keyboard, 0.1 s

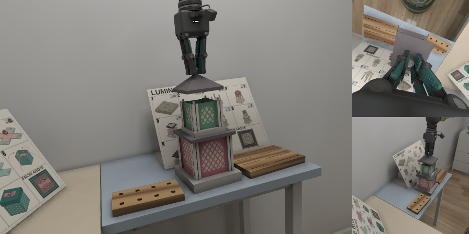R 53 7 688, 0 100 1, -94 0 -35, 14. Camera 335, -2 20 98, 99 10 0

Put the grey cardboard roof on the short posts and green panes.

> d1 f3 x6
